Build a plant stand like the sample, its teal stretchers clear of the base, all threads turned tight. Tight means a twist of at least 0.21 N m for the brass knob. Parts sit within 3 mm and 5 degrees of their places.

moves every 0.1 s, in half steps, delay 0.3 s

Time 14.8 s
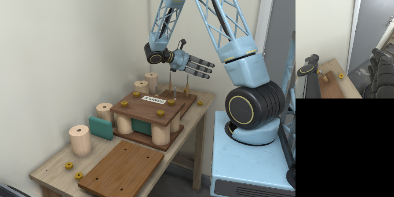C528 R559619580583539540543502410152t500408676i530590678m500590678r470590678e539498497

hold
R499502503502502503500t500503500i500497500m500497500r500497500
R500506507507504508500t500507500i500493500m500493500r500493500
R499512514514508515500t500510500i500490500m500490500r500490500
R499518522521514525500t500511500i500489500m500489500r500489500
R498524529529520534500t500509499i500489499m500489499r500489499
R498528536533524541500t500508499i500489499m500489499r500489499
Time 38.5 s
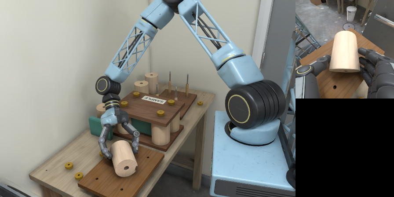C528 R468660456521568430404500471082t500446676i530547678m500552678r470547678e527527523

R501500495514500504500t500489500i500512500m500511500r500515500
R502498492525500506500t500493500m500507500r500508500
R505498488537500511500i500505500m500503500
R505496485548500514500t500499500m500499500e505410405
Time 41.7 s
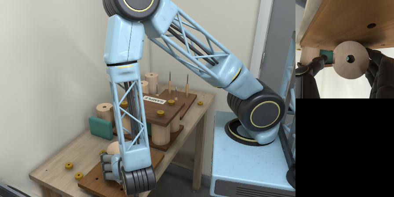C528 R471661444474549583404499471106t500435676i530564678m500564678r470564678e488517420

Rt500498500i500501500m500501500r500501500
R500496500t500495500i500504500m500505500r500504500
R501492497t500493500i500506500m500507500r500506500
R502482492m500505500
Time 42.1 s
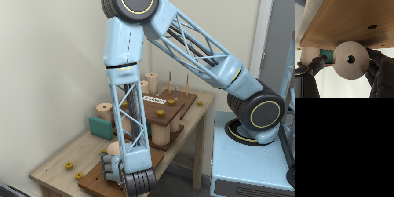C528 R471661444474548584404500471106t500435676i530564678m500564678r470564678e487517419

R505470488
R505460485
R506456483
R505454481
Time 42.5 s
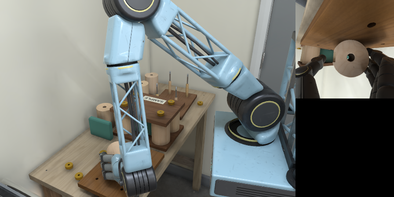C528 R472658442474548584404500471118t500429676i530569678m500570678r470569678e490514419

R505452481
R503456482
R504462484e530474508
R503472489
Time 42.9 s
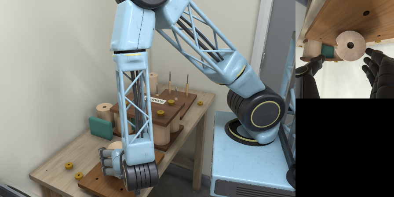C528 R473649439474549584404500471118t500428676i530569678m500570678r470570678e498506419

R501482495
R501490497
hold
hold
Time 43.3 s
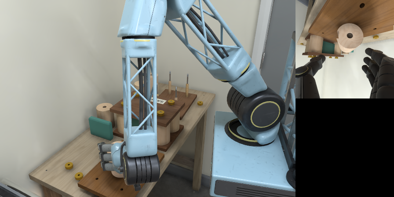C528 R474642436474549583404500471118t500428676i530569678m500570678r470570678e504502421

hold
R497508502t500503500i500499500
R491518505t500507500i500496500m500497500r500496500
R485536511m500496500
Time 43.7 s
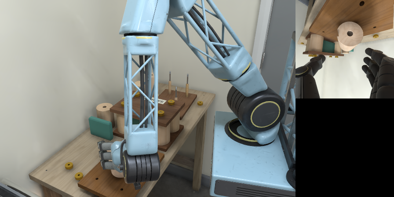C528 R474641436474548584404500471118t500428676i530569678m500570678r470570678e504501420

R482548517t500504500i500495500r500496500
R484558521i500495500m500496500r500496500
R485558522i500495500m500496500r500496500
R491554519t500501500i500495500m500496500r500496500
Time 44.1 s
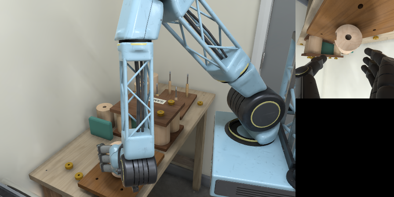C528 R471648438475548584404500471110t500434676i530566678m500567678r470566678e498507420

R494546517t500502500i500495500m500496500r500496500
R496532514t500503500i500495500m500496500r500496500
R499518510t500504500i500495500m500496500r500496500e484516509
R500508504t500504500i500495500m500496500r500495500
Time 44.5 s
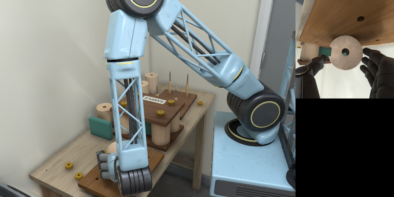C528 R469659442475548584404500471105t500434676i530560678m500563678r470562678e489516419

Rt500504500i500495500m500496500r500495500
Rt500504500i500495500m500495500r500495500
Rt500504500i500495500m500495500r500495500
Rt500504500i500495500m500495500r500495500
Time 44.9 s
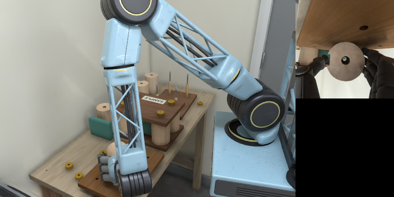C528 R468662443475548584404500471097t500438676i530555678m500558678r470557678e487518420

Rt500504500i500495500m500495500r500495500
Rt500504500i500495500m500495500r500495500
Rt500504500i500495500m500495500r500495500
Rt500505500i500495500m500501500r500495500
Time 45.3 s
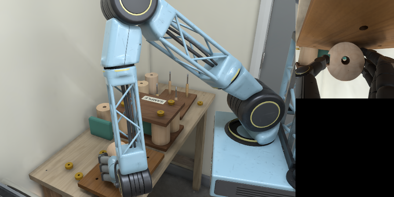C528 R468662443474548584404500471088t500442676i530549678m500553678r470552678e487518420

Rt500505500i500495500m500501500r500495500
Rt500505500i500495500r500495500
Rt500505500i500499500r500495500
Rt500505500i500501500r500495500
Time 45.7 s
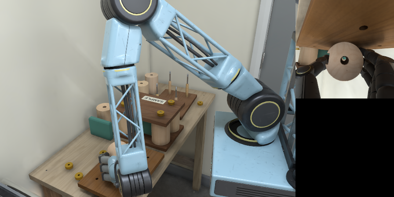C528 R468661443474548584404500471081t500447676i530543678m500552678r470545678e487518420

Rt500501500i500501500r500495500
R500498500t500505500i500496500m500497500r500497500
Rt500516498i500490499m500492500r500492499
Rt500526495i500485498m500486499r500487498
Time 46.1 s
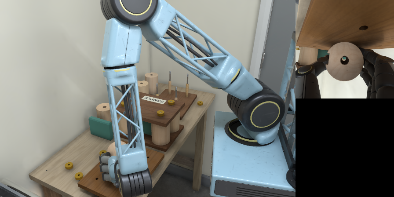C528 R468662443474548584404500471078t500450676i530543678m500552678r470542678e487518420

Rt500528494i500484497m500486498r500485497
R500500500t500528493i500481496m500482497r500481496
Ri500480496r500480496
Rr500481496
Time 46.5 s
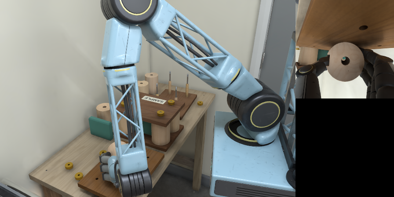C528 R468661443474548584404500471070t500455675i530541678m500549678r470541678e487518420

hold
R501498502
R501492502
R501482502499502498500
R504462507497506499500
R508446518496512498500
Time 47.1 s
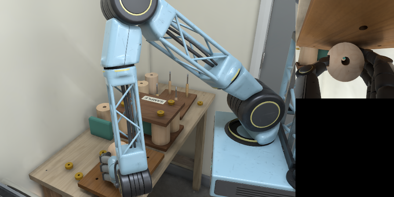C528 R468661443474548584404500471070t500455675i530541678m500548678r470540678e487518420

R519430540495522491500
R528424560493532488500
R537420580491544484500e579430579
R546424591488552484500
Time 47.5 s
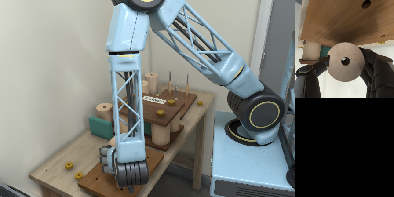C528 R470651447483551584402502479070t500455675i530541678m500548678r470540678e496508426

R551430600483558482500
R554436600479560484500
R556440599479562487500e575460549
R556446597476562491500e565468541
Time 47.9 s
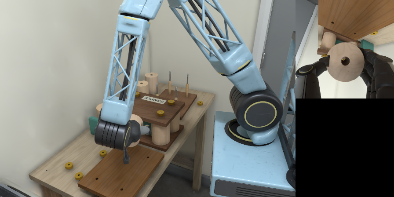C528 R481635467522560577402515516070t500455675i530541678m500548678r470540678e513494441

R552452590474560495500e559474537
R550458589472558500500
R547464588473558504500
R544466588473558509500
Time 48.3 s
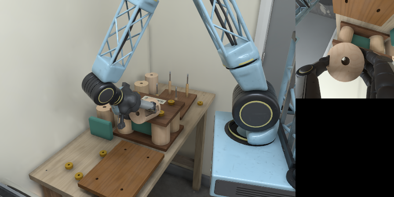C528 R492626483550568553416525548070t500455675i530541678m500548678r470540678e527487451

R542470591472556516500
R539474595475556521500
R538476601477556525500
R535480604480556530500
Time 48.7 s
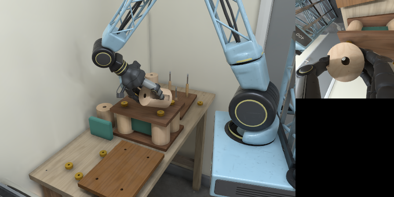C528 R501619501559579515438533571070t500455675i530541678m500548678r470540678e537484461

R537484611483554535500
R541488617490554538500
R541490622494552538500
R545494624500550539500
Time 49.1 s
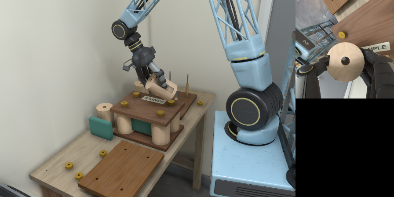C528 R509615525537590478466535587070t500455675i530541678m500548678r470540678e546484471

R548496625504548539500
R552500625511546538500e551506540
R554502621515544533500e550506538
R559502616518542531500
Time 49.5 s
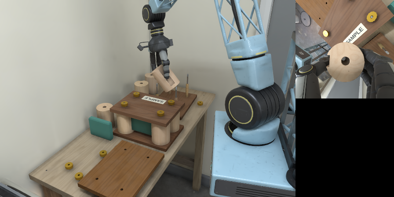C528 R517614550501596471489529595070t500455675i530541678m500548678r470540678e555485481

R563504612519540528500
R569510610522538526500
R573514605525538523500
R577516601525536520500
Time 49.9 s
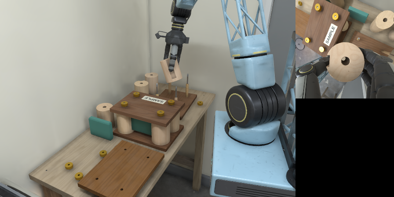C528 R528615575474595485513519597070t500455675i530541678m500548678r470540678e564486489

R575520593526534517500
R572522583522530515500
R559520565519526512500
R540514544514518508500
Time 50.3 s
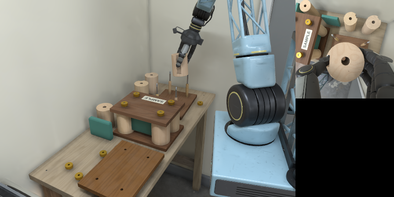C528 R542618594461592506532507594070t500455675i530540678m500548678r470540678e572489495

R520510523509510504500
R504504507505504501500
hold
hold
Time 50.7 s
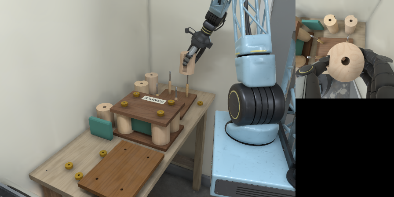C528 R551621605457588521544501590070t500455675i530540678m500548678r470540678e577491499

hold
hold
hold
hold
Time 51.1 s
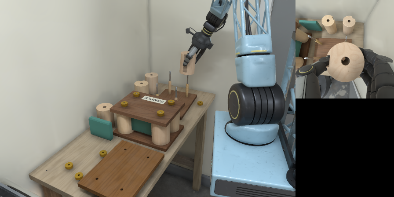C528 R551621605457587522545500589070t500455675i530540678m500548678r470540678e578490498

R499498498
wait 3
R501500502501500497500
R501502506502500496500
R503506510503500494500
R504508511503500494500
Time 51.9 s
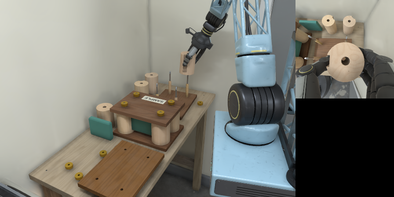C528 R551621605458588522545499589070t500455675i530540678m500548678r470540678e577490498

R502512508503500494500
R502516503
R503516501
R502512499
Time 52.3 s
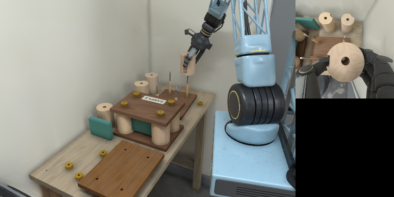C528 R552624607461589524545495589070t500455675i530540678m500548678r470540678e576491499

hold
hold
hold
hold
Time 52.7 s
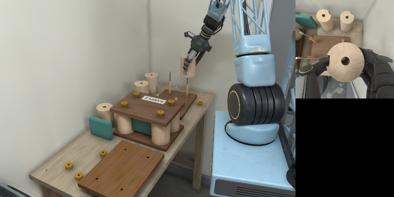C528 R552626607461589524545495589070t500455675i530540678m500548678r470540678e576492501

hold
hold
R502498499
R503498501
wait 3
R499512498
R499528498
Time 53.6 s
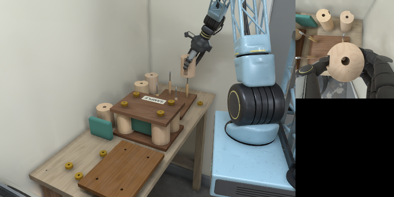C528 R552626608461589524545495589070t500455675i530540678m500548678r470540678e576492501

R499548498
R499556498
R499554498
R500542500
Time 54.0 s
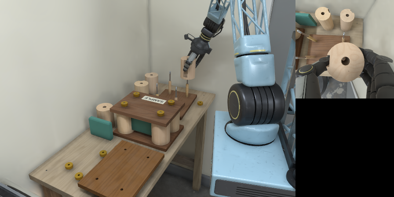C528 R552633607461589524545495589070t500455675i530540678m500548678r470540678e576494504

R502528499
R501516497t500526495
R499506498
hold
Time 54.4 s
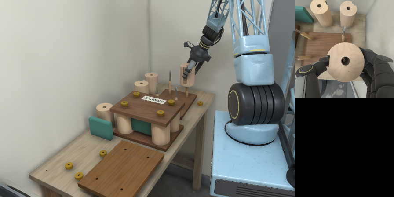C528 R552641608461589524545495589070t500455675i530540678m500548678r470540678e578498510

hold
R500514500
R500534500
R500558500
R500568500
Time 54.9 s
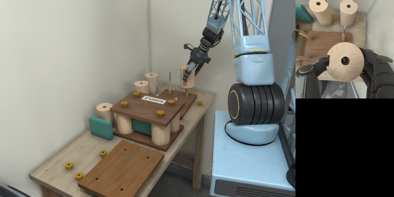C528 R552642607461589524545495589070t500455675i530540678m500548678r470540678e578498511

R501564497
R500552500
R499534498
R500518500
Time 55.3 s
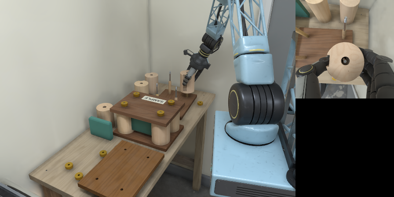C528 R552656608462589524545495589070t500455675i530540678m500548678r470540678e580504518

hold
R500500500
hold
hold
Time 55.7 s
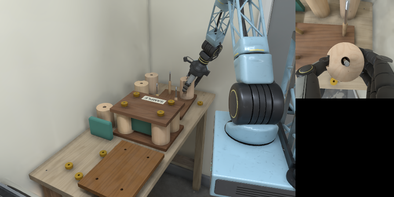C528 R552661607461589524545495589070t500455675i530540678m500548678r470540678e582507521

Rt500514498i500490498m500491499r500491498
Rt500499500i500499500m500499500r500499500
Ri500501500m500501500r500501500
hold
Rt500501500i500501500m500501500r500501500
R500498500t500499500i500501500m500501500r500501500
R502492499t500496500i500505500m500505500r500505500
R503484498t500491500i500513500m500509500r500513500
R508466493t500487500i500515500m500511500r500515500
R509450492t500487500i500514500m500511500r500514500
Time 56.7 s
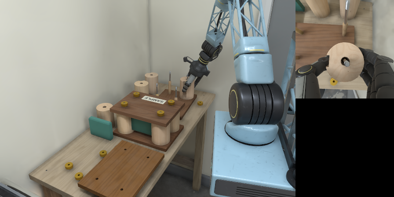C528 R552660607461589524545495589076t500451675i530543678m500551678r470543678e582507521

R502442496500502500500t500488501i500511500m500511500r500512500
R487442505500504500500t500489501i500511500m500512500r500511500
R458456520498510501500t500489500i500511500m500512500r500511500
R434470534498514501500m500507500
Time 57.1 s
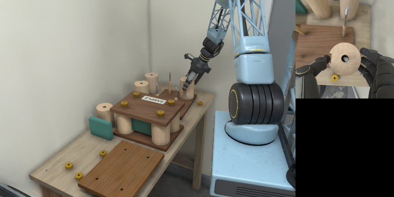C528 R554653607461589525545495589099t500440676i530557679m500562678r470557678e581502515

R413482546498518501500
R402488550498520501500t500498500m500499500
R396490552499522503500m500498500
R397492553501522502500m500497500
